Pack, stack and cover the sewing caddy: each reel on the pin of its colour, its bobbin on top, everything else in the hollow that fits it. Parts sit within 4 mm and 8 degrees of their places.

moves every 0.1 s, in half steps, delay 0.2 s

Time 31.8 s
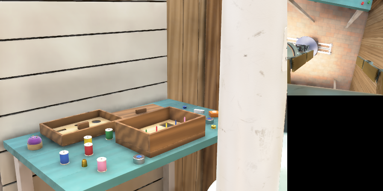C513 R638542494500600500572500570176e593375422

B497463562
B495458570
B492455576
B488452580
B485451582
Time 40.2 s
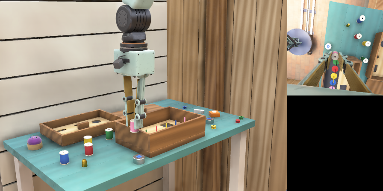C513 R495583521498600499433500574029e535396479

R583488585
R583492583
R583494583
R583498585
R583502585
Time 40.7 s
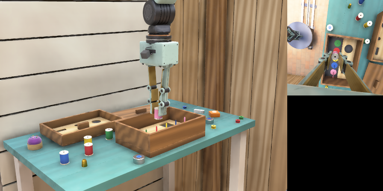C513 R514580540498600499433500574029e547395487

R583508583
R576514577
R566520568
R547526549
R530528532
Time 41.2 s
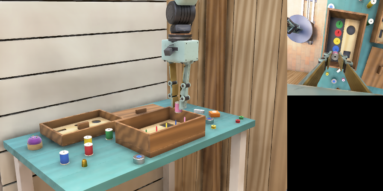C513 R534581561498600498433500574029e561398499

R513520514
hold
R500500498
hold
hold
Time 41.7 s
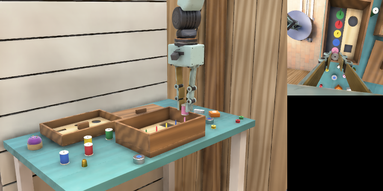C513 R539586566499600500433500575029e564403506

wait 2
R498506498
R497512496
R498518498
R500524500
R500536500
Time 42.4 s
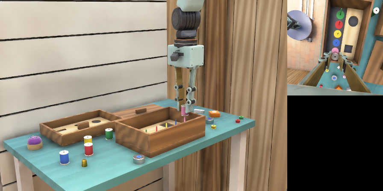C513 R539587566500600500433500575029e563403506

R500548500
R500550500
R500546500
R500534500
R500520500
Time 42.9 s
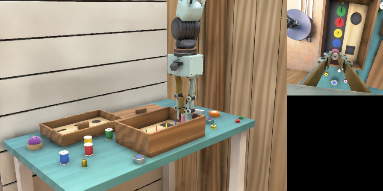C513 R539598566500600499433500575029e560411513

R500510500
R500504500
hold
hold
R500500500500500500515
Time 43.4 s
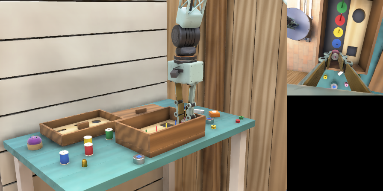C513 R539602566500600500433500575029e560413514

hold
hold
hold
R500486500
R500460500
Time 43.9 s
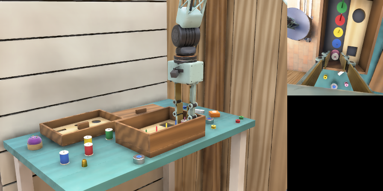C513 R539602566500600500433500575044e560413514

R495442497
R487442494
R462454490
R428462482
R402472474
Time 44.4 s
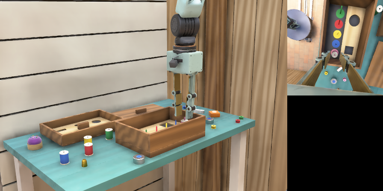C513 R537591565499600500433499575044e561406508

R391482468
R387490468
R385492469
R385498469
R387500468
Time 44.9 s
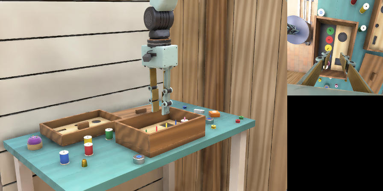C513 R511585558501600500433500575044e548404499

R387504468
R385504469
R385508469
R387512468
R387516468
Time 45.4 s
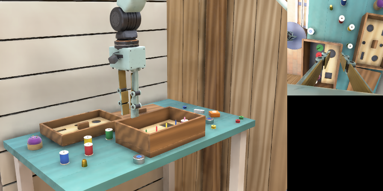C513 R479585549502600500433501575044e527410491

R387520468
R394530471
R407536475
R430538481
R456540489
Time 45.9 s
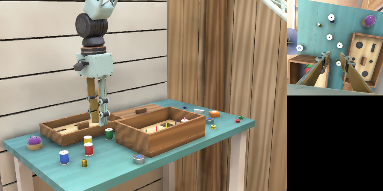C513 R454590542502600500433501575044e513417488

R479530495
R494516499
hold
hold
hold
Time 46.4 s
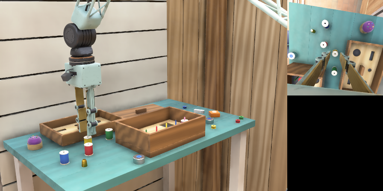C513 R446597539501600500433500575044e505425487

hold
hold
hold
R500522500
R498544498
R498554498
